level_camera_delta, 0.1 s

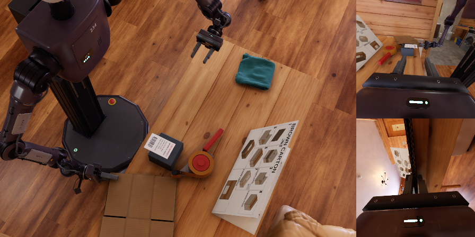R -264 1620 466, 98 0 -21, 0 100 0, 13. L 95 1416 949, -50 15 -85, -86 0 51, 49. Base. Camera 1624, 0 91 42, 100 0 0

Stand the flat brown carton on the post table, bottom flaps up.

R500500500 L500500500 B500500500
